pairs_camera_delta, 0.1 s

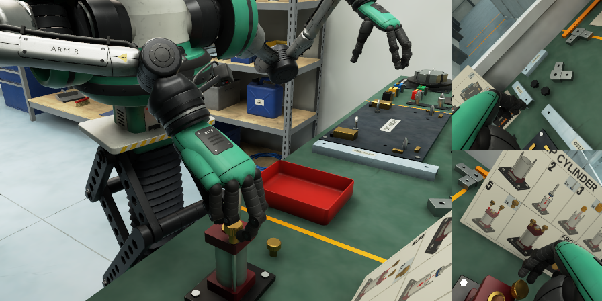R 8 95 504, 3 91 41, 75 26 -61, 30, tips 15 24 124, 24 70 125, 7 69 125, -10 40 66, -21 39 60. L 366 -218 924, 3 92 40, -66 -28 70, 96, tips 15 12 123, 21 -106 124, 4 -106 125, -12 -107 122, -28 -104 102. Base. Camera 435, -2 -92 -40

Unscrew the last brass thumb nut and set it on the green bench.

R: position x=+1 y=+0 z=+0 rotation rx=+0.2 ry=+27.2 rz=+12.2 thumb thumb_x=+0 thumb_y=+0 thumb_z=+0 middle middle_x=+0 middle_y=+0 middle_z=+0 ring ring_x=+0 ring_y=+0 ring_z=-1 little little_x=+0 little_y=+0 little_z=+0 | L: position x=+1 y=+0 z=+0 rotation rx=+0.0 ry=+0.0 rz=+0.1 | base forward=+0 left=+0 turn_left=+0.0
